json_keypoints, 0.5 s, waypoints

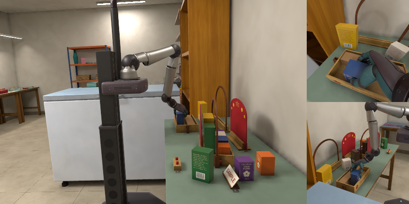R 378 380 97, -4 56 -83, 100 7 0, 54, tips 15 11 124, 21 80 125, 4 80 125, -13 80 122, -27 81 109. Base. Camera 330 -1430 523, -9 98 -17, 100 8 -5
{"arm": {"points": [383.1, 312.8, 196.1, 341.6, 377.9, 97.1, 415.2, 382.8, 97.0], "thumb": [14.9, 11.3, 124.1], "index": [21.0, 79.8, 125.5], "middle": [4.0, 80.2, 125.5], "ring": [-12.8, 80.5, 121.7], "little": [-27.2, 81.2, 109.4]}, "base": [0.0, 0.0, 0.000]}

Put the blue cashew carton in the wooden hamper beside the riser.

{"arm": {"points": [383.9, 311.2, 192.6, 343.0, 377.4, 94.5, 414.1, 382.3, 94.1], "thumb": [15.4, 11.8, 124.5], "index": [21.0, 80.0, 125.7], "ring": [-12.8, 80.3, 121.9], "little": [-27.3, 81.4, 109.4]}}
